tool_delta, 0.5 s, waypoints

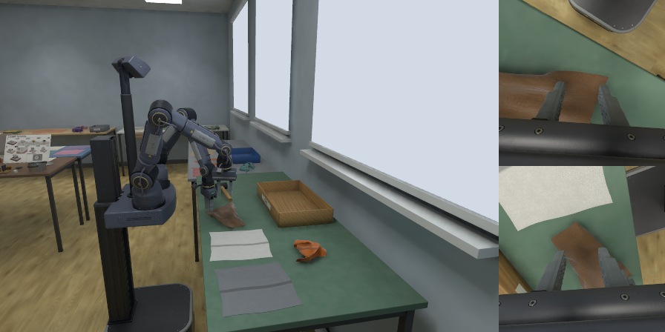R -116 487 1375, 1 99 10, -100 0 7, 42. L -227 652 1589, 0 100 1, -55 0 83, 43. Base. Camera 688, 0 25 97, 100 0 0

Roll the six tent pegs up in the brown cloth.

R500500500 L503497521500500505500 B500500500
